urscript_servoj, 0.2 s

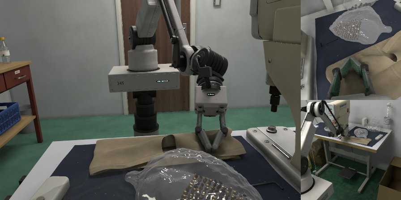R joints -14 55 139 -29 47 -141, 932 130 772, 74 -18 -64, -24 -97 0, 0. Torso joints 217. Base. Camera 1419 -24 1036, -96 4 -28, 5 100 -4
servoj([-0.2391, 0.9683, 2.4305, -0.5012, 0.8234, -2.4607])
rq_move(255)
set_torso([0.217])
set_base([0.000, 0.000, 0.0000])

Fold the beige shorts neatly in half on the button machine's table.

servoj([-0.2305, 0.9707, 2.4270, -0.4941, 0.8193, -2.4706])
